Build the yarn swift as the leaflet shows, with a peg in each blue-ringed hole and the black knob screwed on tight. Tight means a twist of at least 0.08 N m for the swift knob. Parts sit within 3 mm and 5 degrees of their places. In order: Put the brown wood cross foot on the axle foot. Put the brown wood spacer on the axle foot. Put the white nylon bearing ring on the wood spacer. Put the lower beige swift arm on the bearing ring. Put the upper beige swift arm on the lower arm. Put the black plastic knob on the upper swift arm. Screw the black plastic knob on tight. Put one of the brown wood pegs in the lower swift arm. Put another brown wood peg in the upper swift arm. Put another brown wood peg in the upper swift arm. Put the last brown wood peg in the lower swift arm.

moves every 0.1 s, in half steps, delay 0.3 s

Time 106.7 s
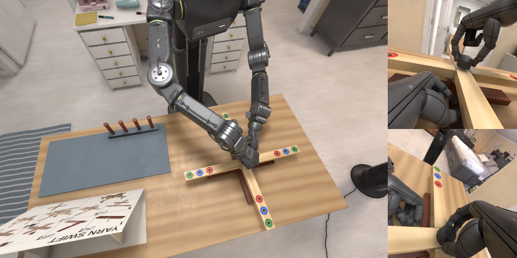C561 R553667309500600500593500463021t510522604i521557605m506555604r492533552l482533547e476617366 L553684325427557463454500589005t513473605i513449606m505463562r492466555l482467550e583652437

R502500505500632500500t506515496i498491498m500495498r500501498
R503500503498644499500t505513497l500501498 Lt494499500
R506500502496650499500m500495499r500501499 Li500499500
R504498501494632498500t503507499i500495499m500497500
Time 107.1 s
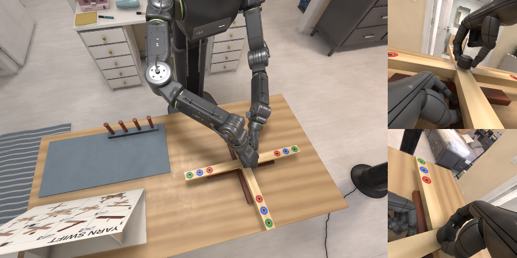C561 R552667310499600501574502433022t512522604i520558605m505556604r492533549l482534544e474616366 L553685325427557463454500589005t513474604i513449606m505463562r492466555l482467550e583652437

R506498502496588501500t500501500i501500500m501500500r500499501l500500501 L499506502
R505500504496524501500t500500499i501501500m500501500r500499501 Lt493499499
R503500503497452501500t501500500i500502500m500502500
R501500503500398500500t502499500i500503500m500502500
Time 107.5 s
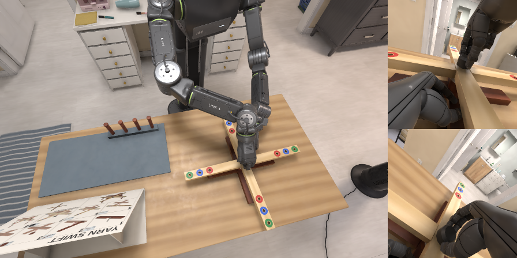C561 R552667310500600502516502401023t512521604i519558605m505556605r492534548l482535543e481615367 L553685325427557463454500589004t513473605i513448605m505463562r492466555l482467550e583652437

R499500502500366500500t501498500i500503500m500503500e431496492
R499498502500356500500t501494500i500504500m500506500r500500502l500500501 Li499500500
R498496499499354497500t501496500m500506500l500500502 Lt492499499
R499496497499362497500i500501500m501505500r500501504l501499504
